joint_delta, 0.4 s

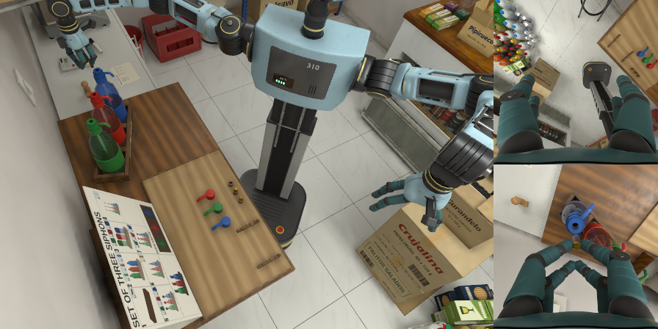R joints 70 109 -71 64 96 -93 -119, 216 -734 355, 0 0 -100, 26 97 0, 6, tips 19 -10 131, 19 13 131, -19 4 131, -19 -7 131. L joints 143 56 -126 88 117 -101 116, 465 345 505, 0 0 -100, 0 -100 0, 112, tips 19 66 131, 19 -66 131, -19 -66 131, -19 66 131. Torso joints 898. Base. Camera 901 75 1165, -52 -14 -84, -35 94 7

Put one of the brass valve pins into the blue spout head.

R499508455502523520489494t500510495i500484493m500485492r500515493 B500500500
